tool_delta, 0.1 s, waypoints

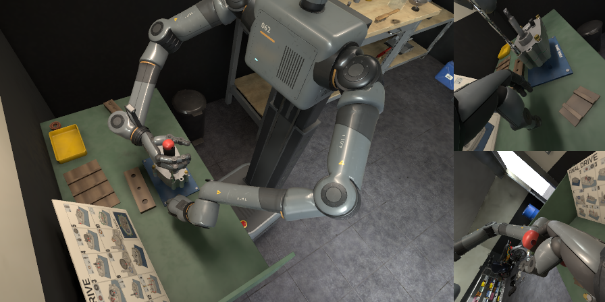R -54 674 462, 100 -2 8, 8 13 -99, 30, tips 16 23 124, 26 70 125, 6 71 125, -15 70 121. L -58 927 366, 0 100 0, 79 0 -62, 58, tips 16 -9 124, 27 -84 125, 6 -84 125, -13 -40 67. Base. Camera 1807, 8 82 57, 99 -10 0

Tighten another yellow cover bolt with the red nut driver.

R502503499491501503497t500502500i500498500m500497500r500499500 L499501501501500500499t500500500i501500500m500500500r500500500 B500500500
